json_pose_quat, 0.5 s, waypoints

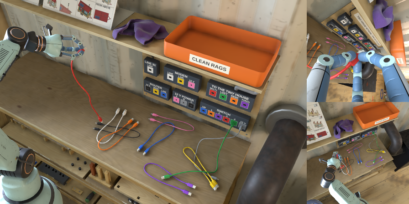R 402 -31 566, 77 -44 -46, -17 -84 52, 8, tips 0 -13 146, 8 5 144, -13 6 146. Base. Camera -349 -841 1298, 61 37 -70, 52 -86 0
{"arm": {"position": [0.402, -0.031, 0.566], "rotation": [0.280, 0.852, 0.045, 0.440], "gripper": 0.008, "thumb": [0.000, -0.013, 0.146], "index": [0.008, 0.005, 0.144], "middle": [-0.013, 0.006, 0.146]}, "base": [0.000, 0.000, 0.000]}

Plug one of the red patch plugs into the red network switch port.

{"arm": {"position": [0.402, -0.032, 0.566], "gripper": 0.000, "thumb": [0.000, -0.004, 0.141], "index": [-0.003, -0.001, 0.137], "middle": [0.002, -0.004, 0.138]}, "base": [0.001, -0.076, 0.000]}
